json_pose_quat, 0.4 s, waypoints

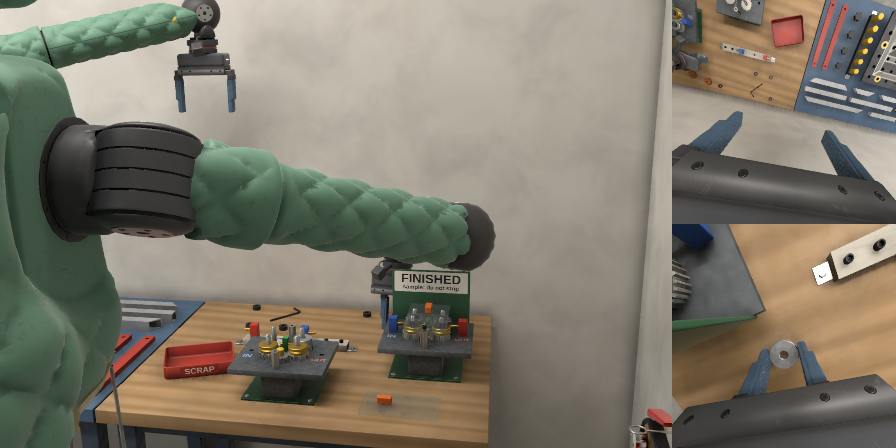R 872 -454 34, -17 3 -98, 18 98 0, 37. L 901 -17 539, 0 0 -100, 0 100 0, 110. Base. Camera -766 -657 718, 95 19 -26, 19 -98 -3
{"right": {"position": [0.872, -0.454, 0.034], "rotation": [0.087, -0.090, -0.992, -0.008], "gripper": 0.037}, "left": {"position": [0.901, -0.017, 0.539], "rotation": [0.001, 0.000, -1.000, -0.001], "gripper": 0.110}, "base": [0.000, 0.000, 0.000]}

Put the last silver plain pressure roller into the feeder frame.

{"right": {"position": [0.853, -0.422, 0.117], "rotation": [0.083, -0.087, -0.993, -0.006], "gripper": 0.028}, "left": {"position": [0.900, -0.017, 0.540], "rotation": [0.000, 0.000, -1.000, -0.001]}}
